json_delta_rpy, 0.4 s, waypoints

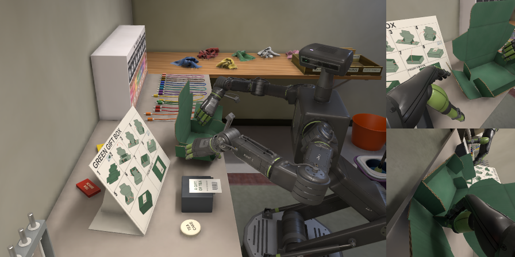R 527 -112 64, 49 -1 -87, 1 100 -1, 0, tips 16 40 124, 22 52 126, 4 53 126, -11 40 117, -28 49 110. L 456 236 116, -1 -53 -85, -100 8 -4, 96, tips 15 12 123, 21 -105 124, 4 -106 125, -13 -107 122, -28 -104 102. Base. Camera 295 1264 804, 17 -86 -49, -98 -21 2

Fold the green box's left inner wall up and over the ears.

{"right": {"position": {"x": -0.4, "y": -0.4, "z": -9.1}, "rotation": {"roll": -0.4, "pitch": 1.6, "yaw": 0.1}, "thumb": {"thumb_x": 0.6, "thumb_y": 17.0, "thumb_z": -6.8}, "index": {"index_x": -2.0, "index_y": -11.0, "index_z": -4.1}, "middle": {"middle_x": 0.5, "middle_y": -9.9, "middle_z": -5.1}, "ring": {"ring_x": -3.1, "ring_y": 14.9, "ring_z": 7.8}, "little": {"little_x": 0.1, "little_y": 0.0, "little_z": 0.0}}, "left": {"position": {"x": -3.1, "y": -52.3, "z": -2.4}, "rotation": {"roll": -1.1, "pitch": -0.2, "yaw": 0.0}, "thumb": {"thumb_x": 0.0, "thumb_y": 0.1, "thumb_z": 0.5}, "index": {"index_x": 0.0, "index_y": -0.4, "index_z": 0.2}, "middle": {"middle_x": 0.1, "middle_y": 0.6, "middle_z": -0.1}, "ring": {"ring_x": 0.1, "ring_y": 0.0, "ring_z": 0.0}, "little": {"little_x": 0.0, "little_y": -0.1, "little_z": -0.1}}}
